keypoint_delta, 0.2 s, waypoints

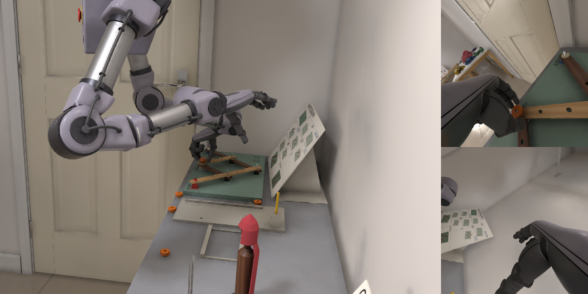R 112 344 1278, 65 71 27, 44 -64 63, 96, tips 15 -12 123, 26 105 124, 5 106 125, -16 106 122, -40 102 103. L -28 626 1766, -1 100 0, 90 1 -44, 28, tips 15 -25 124, 22 -68 125, 5 -68 125, -11 -40 64, -27 -38 58. Base. Camera 690, 2 31 95, 100 -6 0

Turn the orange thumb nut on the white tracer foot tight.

R500500500i500500500m500500500r500500500 L500500500495500502503500498t500497500i500502500m500502500r500500502l500500501 B500500500
